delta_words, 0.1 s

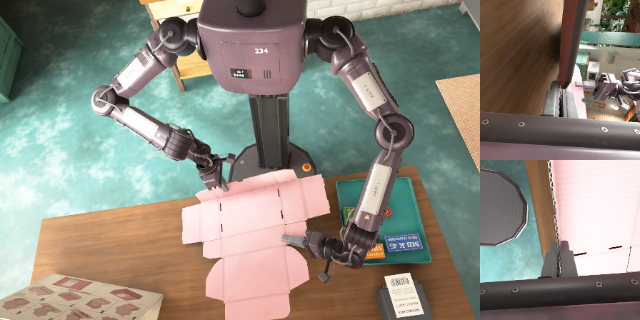R -190 1107 491, 27 94 -19, 3 -20 -98, 2. L 9 1099 300, -90 31 32, -27 -95 16, 2. Base. Camera 1207, -11 88 47, 99 12 0

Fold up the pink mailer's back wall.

R right 1 down 3 tipleft 1 close 2 L up 2 away 3 tipnear 8 cw 2 close 2 B500500500
